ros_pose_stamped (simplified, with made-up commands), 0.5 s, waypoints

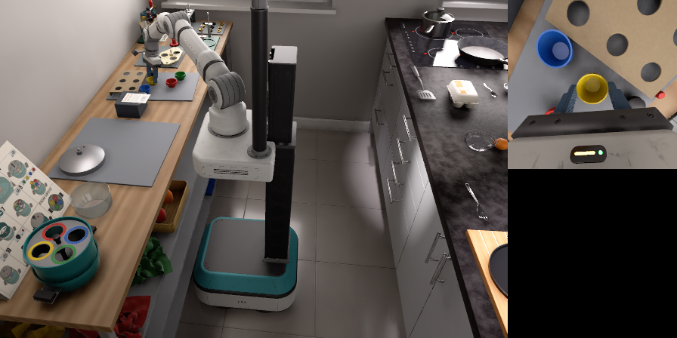R 542 -529 43, 11 12 -99, 70 -72 -1, 56. Base. Camera -191 1341 1106, 9 -75 -66, -99 -11 -1
pose: {position: {x: 0.5423, y: -0.5289, z: 0.0433}, orientation: {x: -0.923, y: -0.375, z: -0.075, w: 0.037}}
gripper: {position: 0.0559}
base: {forward: 0.0000, left: 0.0000, turn_left: 0.000}

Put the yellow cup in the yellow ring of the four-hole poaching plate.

pose: {position: {x: 0.5360, y: -0.4692, z: 0.1233}, orientation: {x: -0.925, y: -0.370, z: -0.074, w: 0.035}}
gripper: {position: 0.0521}
base: {forward: 0.0001, left: 0.0000, turn_left: 0.000}
